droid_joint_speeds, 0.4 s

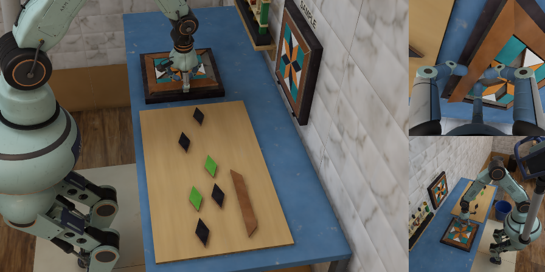R joints -19 28 114 8 27 -79, 401 173 44, 0 12 -99, -1 99 12, 30, tips 0 -27 133, 17 13 131, -17 13 131. Torso joints 254. Base. Camera 249 -1085 1003, 13 71 -69, 99 -17 1

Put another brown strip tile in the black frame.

[0.04, 0.07, -0.01, 0.13, -0.04, -0.16, 0.90, 0.000, 0.000, 0.000, 0.000, 0.000, 0.000, 0.000, 0.000, 0.000, 0.000, 0.000, 0.000, 0.000]
